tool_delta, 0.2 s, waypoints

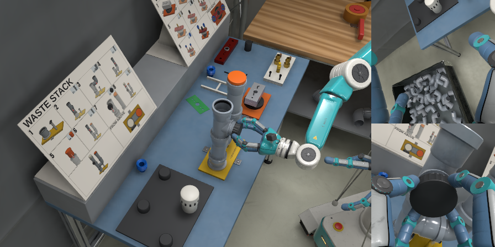R 162 929 780, -89 0 46, 44 29 85, 48, tips 0 -31 122, 32 0 123, 0 31 123, -30 0 123. L 371 784 499, -69 71 16, 23 0 97, 107, tips 0 61 123, 94 0 110, 0 -60 123, -96 0 109. Base. Camera 1149, 0 75 66, 100 0 0

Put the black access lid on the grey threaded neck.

R501500503500500524485t500517493i465508483m500464480r534508483 L500500500500500500501i502500498m500499500r500500500 B500500500
